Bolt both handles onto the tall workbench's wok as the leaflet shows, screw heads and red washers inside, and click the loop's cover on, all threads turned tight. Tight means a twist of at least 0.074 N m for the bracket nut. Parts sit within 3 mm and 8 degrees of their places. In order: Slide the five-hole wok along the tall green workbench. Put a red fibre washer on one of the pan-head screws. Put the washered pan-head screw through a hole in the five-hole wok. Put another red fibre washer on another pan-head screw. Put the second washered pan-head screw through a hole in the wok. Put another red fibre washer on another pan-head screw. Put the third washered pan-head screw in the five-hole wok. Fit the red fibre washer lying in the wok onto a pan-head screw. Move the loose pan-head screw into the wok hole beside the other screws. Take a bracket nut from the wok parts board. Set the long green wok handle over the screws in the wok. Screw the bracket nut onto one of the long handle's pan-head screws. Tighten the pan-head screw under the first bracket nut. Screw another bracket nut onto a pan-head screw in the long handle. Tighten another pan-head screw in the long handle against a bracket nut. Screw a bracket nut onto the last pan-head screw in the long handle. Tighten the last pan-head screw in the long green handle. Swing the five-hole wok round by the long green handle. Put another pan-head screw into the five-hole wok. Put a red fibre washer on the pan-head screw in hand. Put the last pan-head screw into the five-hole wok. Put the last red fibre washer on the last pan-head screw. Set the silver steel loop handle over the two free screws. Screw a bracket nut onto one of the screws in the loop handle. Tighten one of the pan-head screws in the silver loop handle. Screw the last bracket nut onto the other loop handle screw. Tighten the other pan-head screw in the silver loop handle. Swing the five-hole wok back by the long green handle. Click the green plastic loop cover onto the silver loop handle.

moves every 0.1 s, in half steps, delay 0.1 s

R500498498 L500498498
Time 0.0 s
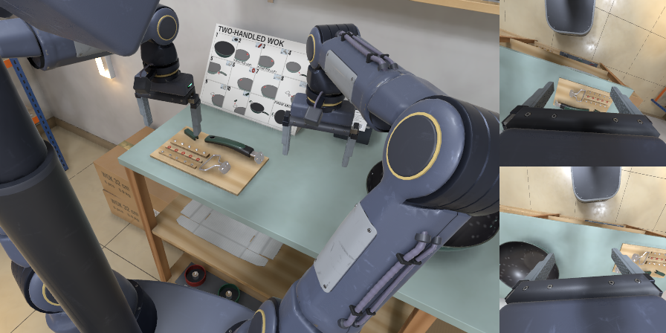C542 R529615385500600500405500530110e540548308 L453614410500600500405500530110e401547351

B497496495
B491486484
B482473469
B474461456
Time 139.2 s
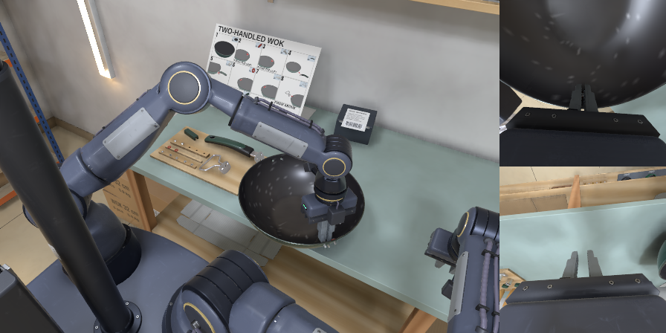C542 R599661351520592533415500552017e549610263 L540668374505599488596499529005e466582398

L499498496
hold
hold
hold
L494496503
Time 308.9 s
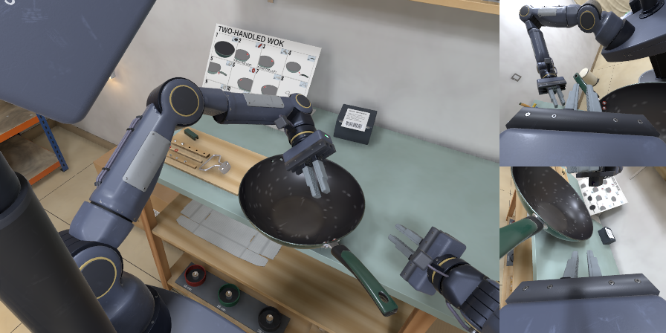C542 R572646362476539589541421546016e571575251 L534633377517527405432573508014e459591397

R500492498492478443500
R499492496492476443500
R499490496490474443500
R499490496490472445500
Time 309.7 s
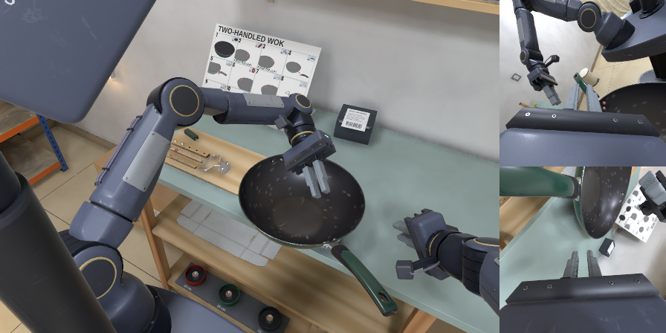C542 R573644362488564576456428554016e557559258 L534633377517527405432573508014e459591397

R501490496485464450500
R501490496483464450500
R499492496483464452500
R499490494483462452500
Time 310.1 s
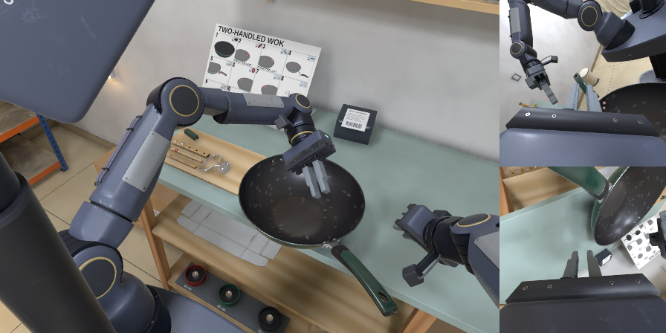C542 R574642361495574567422455544016e551555262 L534633377517527405432573508014e459591397

R501490494482460456500
R501490494480462459500
R499492496484468466500
R499494496488476476500
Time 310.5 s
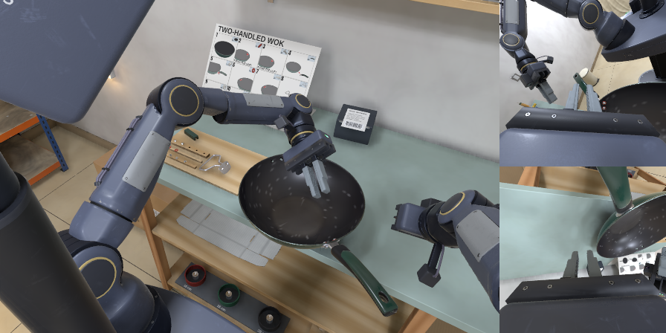C542 R574641360503582557403488522016e547552264 L534633377517527405432573508014e459591397

R499496496494488487500
hold
R498498498500500500500
hold
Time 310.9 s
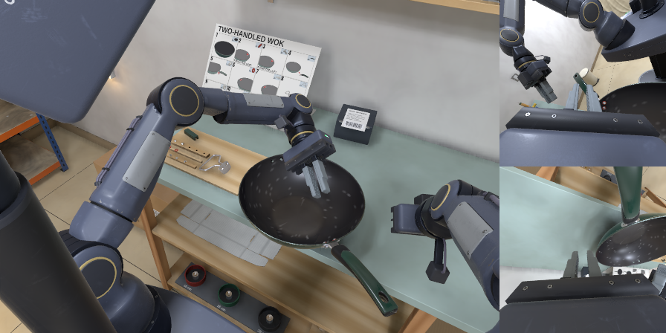C542 R575640360507585553401500512016e546552265 L534633377517527405432573508014e459591397

hold
B501501500
B505508500
B513520500
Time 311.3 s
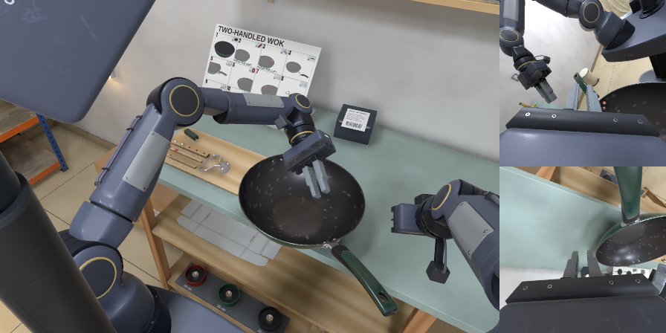C542 R575640360506585553401500512016e546552265 L534633377517527405432573508014e459591397

B521533501
B527542501
B530545501
B528543501
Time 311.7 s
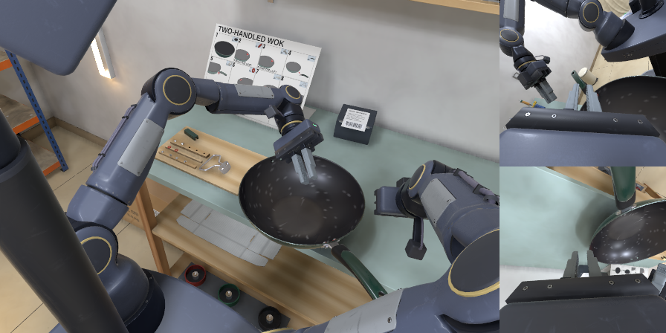C542 R568640373506585553401500511016e540552278 L528633390518526405432573508014e452591410

B522534501
L500496490500500500500 B515523500
hold
hold
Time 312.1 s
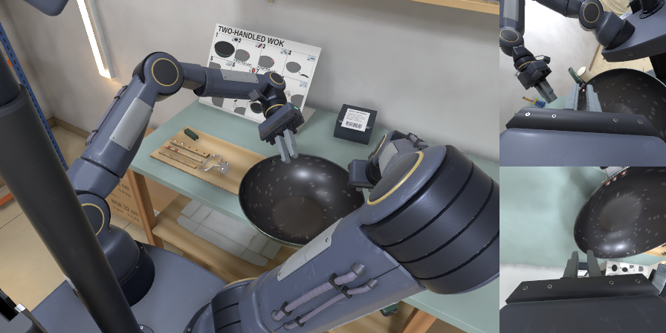C542 R560640389506585553401500512016e533552293 L520633406518526405432573507014e445591425

hold
hold
hold
hold
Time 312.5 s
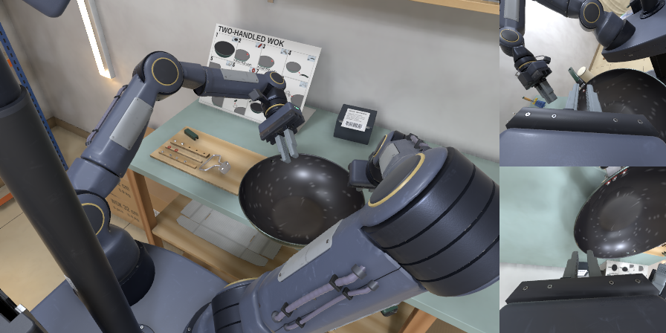C542 R561640389506585553401500512016e533552293 L520633405518526405432573507014e445591426

hold
R472504513496500501500 L470506512508498501503
R445508532494498499500 L440512527519498503500
R417514549490498500500 L412518544529496503500
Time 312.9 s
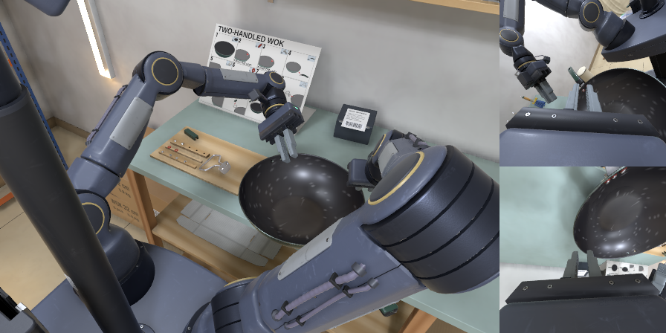C542 R560640390506585552401500512016e533552294 L519634406518528406432573508014e443590426

R408516553488498500500 L401522548531496503500
R400518557488498500500 L393524552533496504500
R401516558488498500500 L393522552535496504500
R401516558488498502500 L393522552535496504500
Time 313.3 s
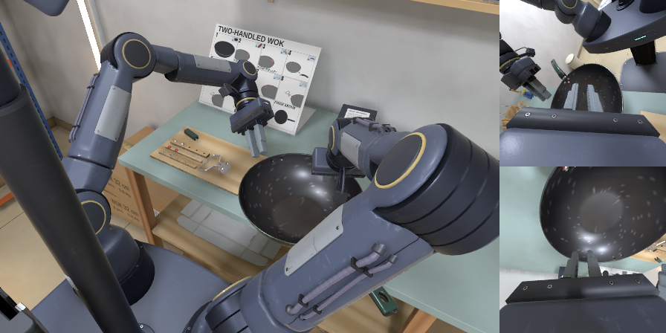C542 R542644400505589545400501510016e538554305 L500638416520547414430568521017e429579424

R399518559488498502500 L392522554535496504500
R401518558488500500500 L394522554536496506500
R401516558488498500500e494526603 L396522553535496504500
R402516556488498502500 L396522553535496504500
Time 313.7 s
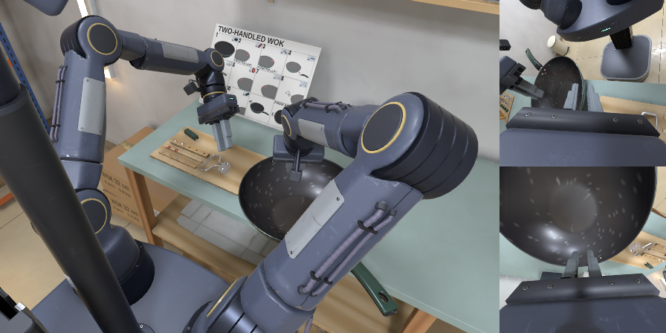C542 R521648413504593537400501509016e539557324 L478643427521567429427559534017e415569419

R400518557488498502500 L394522554535494504500
R401518558488498502500 L392520554535494504500
R403516558488498500500 L394518554533494502500
R402516556488498500500 L396518555533494504500
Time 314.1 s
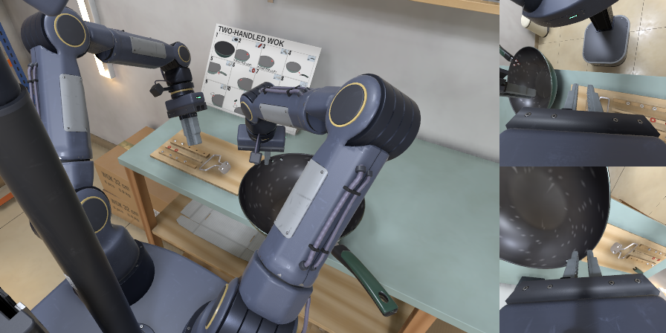C542 R501652425503596529400501507016e534563345 L456648438522583449424547544017e404562411

R402516556488496502500 L396518555535494504500
R404518556488496502500e440552586 L396518553535494502500
R403518558488498502500e434558583 L396518553535494502500
R401518558490498502500e421564579 L394516556535494502500
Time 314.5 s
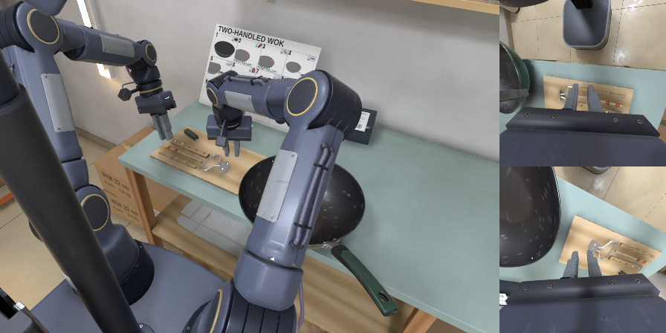C542 R481655436502598519400501505016e522572363 L434652449522593471421535551017e395558403

R401516558490498502500e411568571 L394516556535494502500
R403516558490498502500 L394516556535494502500
R404516556488498502500 L396514555535494502500
R423518546490498502500 L409512549531494501500
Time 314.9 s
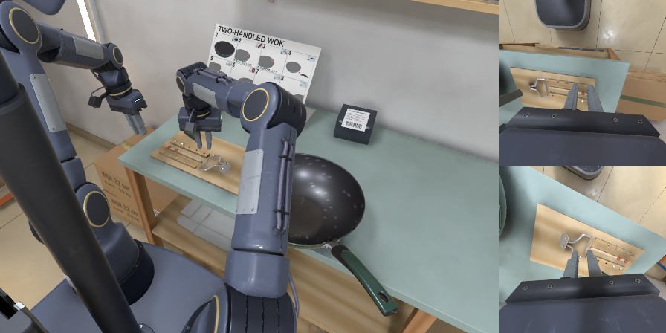C542 R461659449501599511400501504016e503586378 L412656461522597495419521554017e389556398

R438518538494498501500 L420510541529494501500
R450524529496498501500 L422508540527494501500
R467542518 L414510544529494501500
R481556509 L411510547531494501500
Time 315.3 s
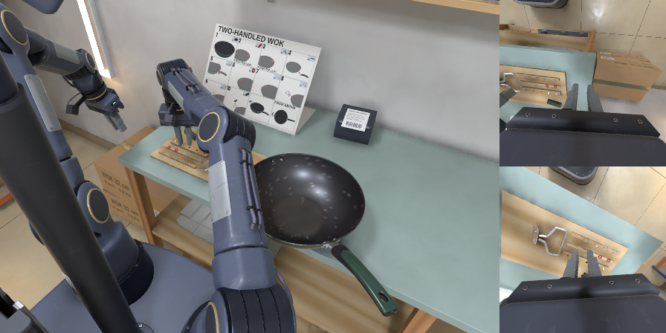C542 R446663457500600504400500502016e482603385 L395658471521596516416510554017e385557397

R494550503 L427508535524496500500
R500536500500500500500 L453504523516498501500
R504518497 L478500512508498501500
hold
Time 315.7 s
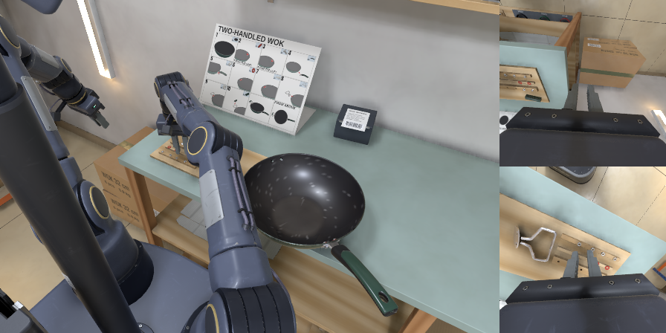C542 R444674459500600503400500502016e478611386 L379660478520593532415501552017e380559398

hold
hold
L501498496
hold
R501498496
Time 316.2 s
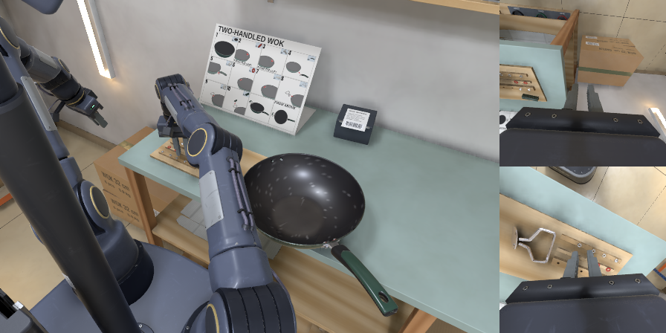C542 R444675459500600503400500502016e478611386 L378661479520592533414500552017e380559398

R503498495
hold
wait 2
R504502491
R510506488
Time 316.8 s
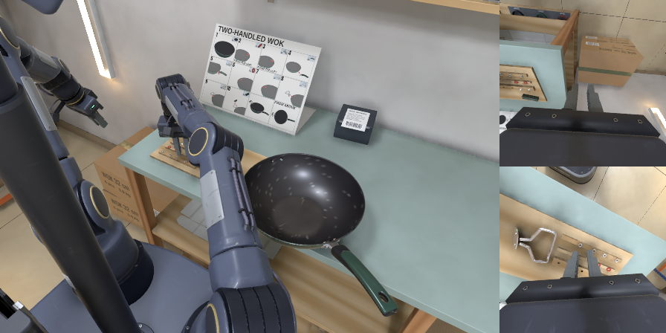C542 R444675459500600503400500502016e479611386 L378660479520592533414500552017e380559398

R511510492
R506512497
R499514496
R497510494
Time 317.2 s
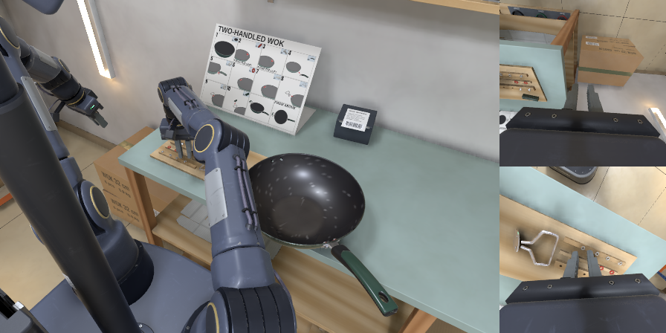C542 R446677458500600503400500502016e482609386 L379660479520592533414500552017e380559398

R501508494
R503506495
R504504497
R500502498
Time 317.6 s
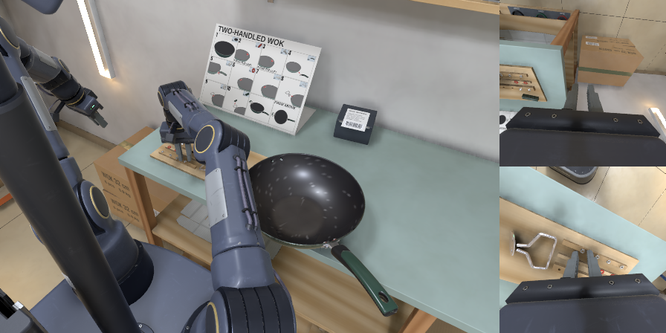C542 R446679457500600503400500502016e482609387 L379661479520592533414500552017e380559398

R500502498
R499502496
R501502496
hold
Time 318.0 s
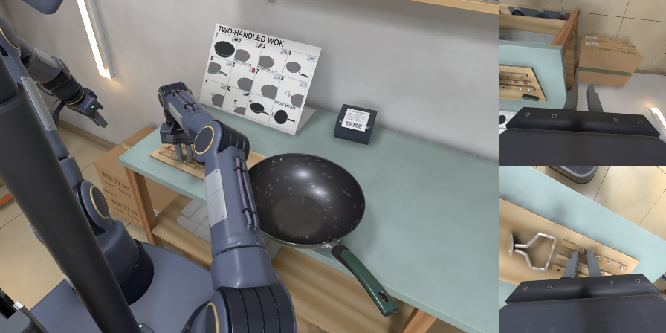C542 R445680457500600503400500502016e482610387 L378661479520592533414500552017e380559398

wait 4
R502500498
hold
hold
R501498496
R501496496500500500494
hold
R500496498
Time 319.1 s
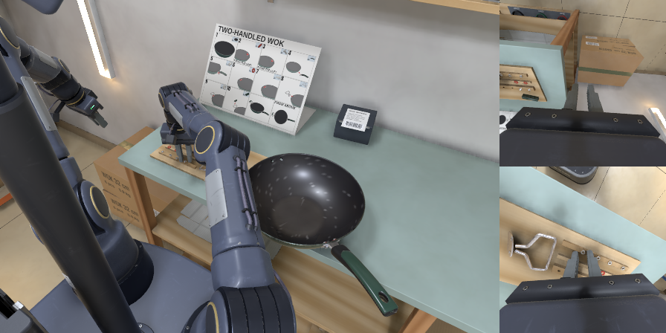C542 R446680457500600503400500502016e482610387 L379661479520592533414500552017e380559398

R500498498502500500496
R499498496502500500497
R501498496500500500497
hold
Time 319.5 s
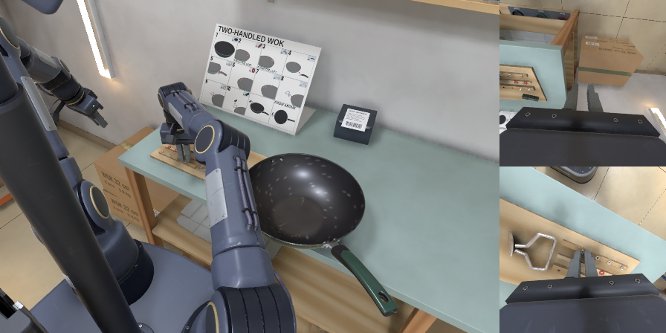C542 R445680457501600504400500502007e482610387 L379660479520592533414500552017e380559398

hold
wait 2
R502490498
R502480498
R501466496
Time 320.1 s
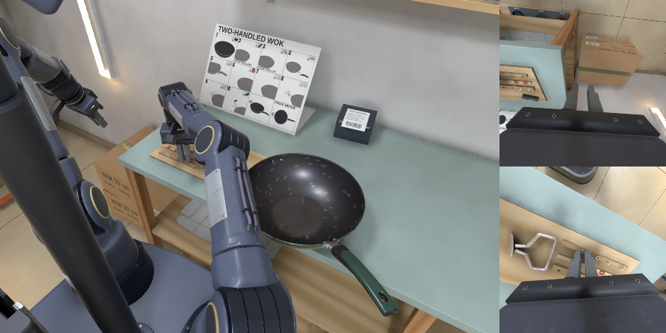C542 R446680457500600503400500502007e482610387 L379661479520592533414500552017e380559398

R503456493
R514444485502500502500
R528438477504500501500e555438488
R552442464508498501500
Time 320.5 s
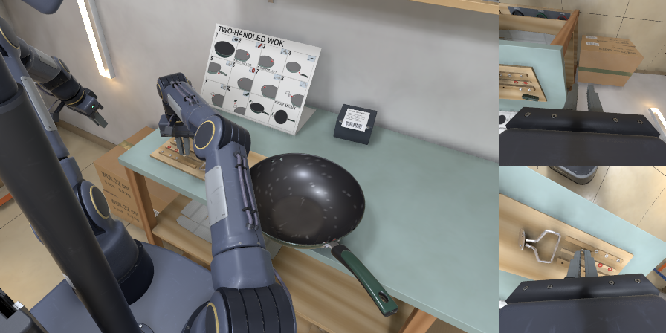C542 R446672457500600504400500502007e484604386 L378661479520592533414500552017e380559398

R570452451511496502500
R585456440511496502500
R590456435511496502500
R592458435513496502500
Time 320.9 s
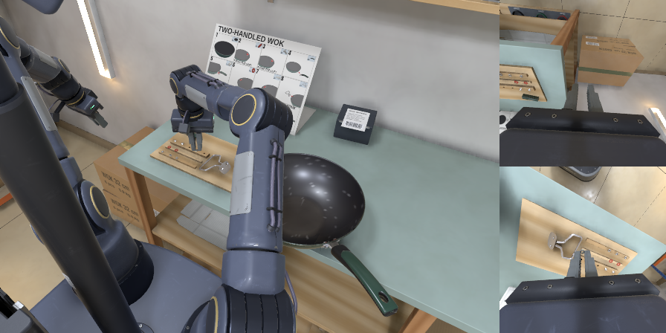C542 R459661448499599511400499500007e504586378 L379660479520592533414500552017e380559398

R590458435513496502500e590436425
R594458432513496502500e586444415
R594462432512496500500e577450411
R595470432512496500500
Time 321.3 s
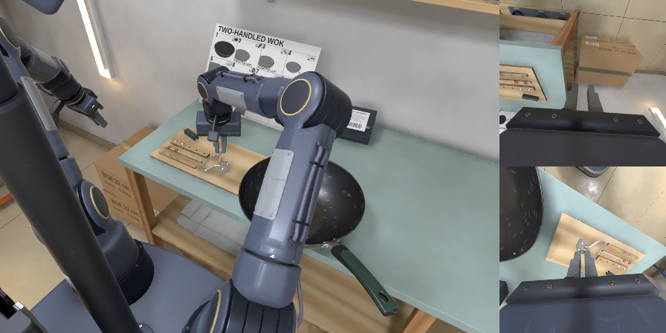C542 R478652436497598520400498497007e523571363 L379660479520592533414500552017e380559398

R595478432513496502500
R595488432513496502500
R599490431513496502500
R597490432514496499500
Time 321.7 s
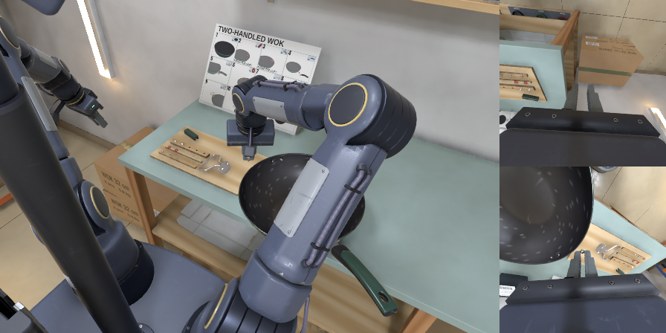C542 R498648422496595529400497494007e536562342 L379661479520592533414500552017e380560398

R595490432514498499500
R595492430512496500500e521486393
R595492432513496502500
R597492432514496501500
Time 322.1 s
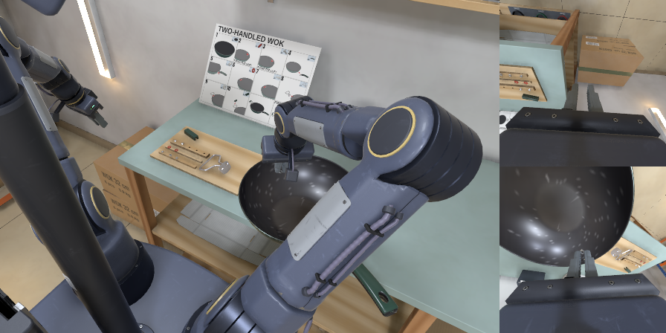C542 R518646409494592539400498491007e542558319 L378660479520592533414500552017e380560398

R597490432514498499500
R597490432514496499500
R599492431514496499500
R597492432514496499500
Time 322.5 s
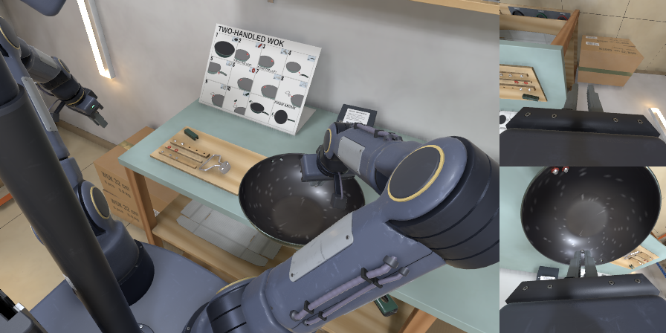C542 R537644396493588548401498488007e540555299 L379660479520592533414500552017e380560398

R594492434512496500500
R579492443510498500500e491504459
R555496458508498499500
R532498476
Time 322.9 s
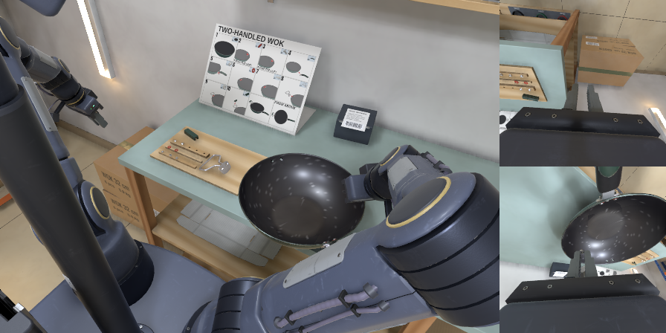C542 R556643383491583555401499486007e536555288 L379660479520592533414500552017e380560398

R512498490
R501500496500500500500
hold
hold
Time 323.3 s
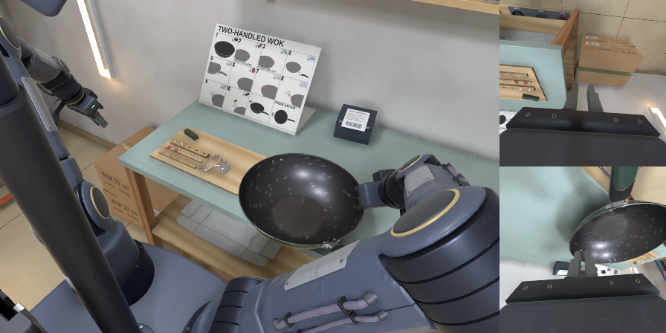C542 R560643380491582557401500485007e536555286 L379660479520592533414500552017e380560398

R500498498
hold
hold
R498500500
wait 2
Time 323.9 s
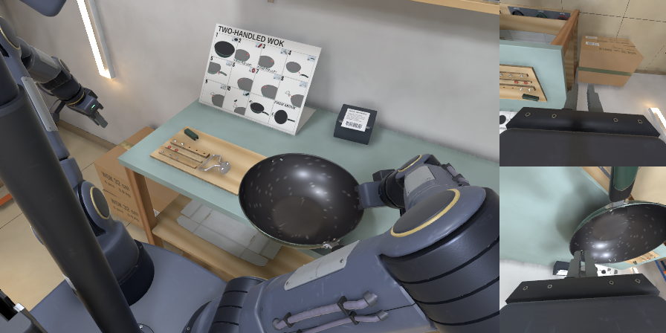C542 R560643381491582557401500485007e536555286 L379660479520592533414500552017e380560398

hold
hold
B496494500
B489483501
B481469501
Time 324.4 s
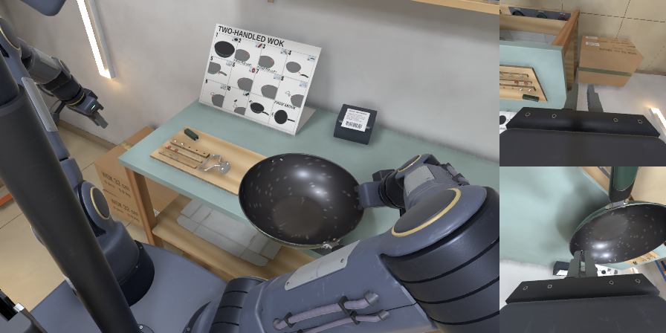C542 R560643380491582556401500485007e537555285 L379661478520592533414500552017e380560397

B474458501
B470453501
B471456501
B476462501
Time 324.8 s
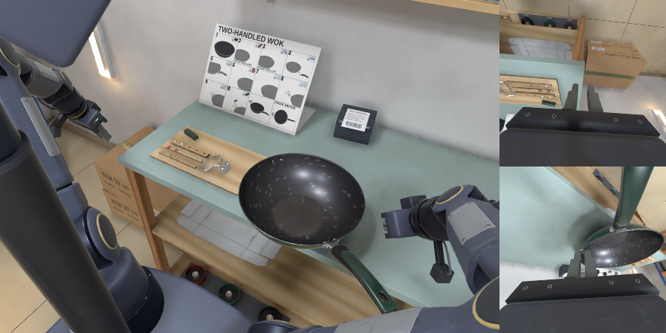C542 R570643361491582557401500485007e545555269 L388660459520592533414500552017e388559380

B484474500
B492487500
hold
hold
